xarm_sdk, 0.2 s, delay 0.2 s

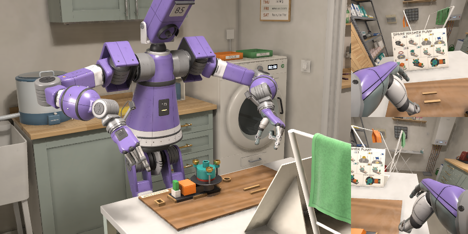R 474 -313 186, 14 45 -88, 96 -29 0, 47, tips 15 4 125, 15 89 126, 6 43 74, -10 40 66. L 490 188 163, 10 -46 -88, -98 -22 0, 45, tips 15 -6 125, 15 -88 126, 6 -44 74, -10 -40 66. Base. Camera 1665 -889 665, -84 49 -24, 51 86 -3
right.set_servo_cartesian([473.5, -313.0, 185.9, 179.8, -28.1, 73.4])
right.set_gripper_position(416)
right.move_thumb(14.7, 4.2, 124.8)
right.move_index(15.1, 88.8, 125.6)
right.move_middle(6.0, 43.4, 74.1)
right.move_ring(-10.3, 40.0, 66.3)
left.set_servo_cartesian([490.1, 187.5, 163.1, 180.0, -28.0, -77.2])
left.set_gripper_position(400)
left.move_thumb(15.1, -5.8, 124.6)
left.move_index(15.2, -88.1, 125.6)
left.move_middle(6.4, -43.8, 74.2)
left.move_ring(-9.9, -39.9, 66.2)
base.move(0.0, 0.0, 0.0)

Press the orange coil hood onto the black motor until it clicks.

finish()
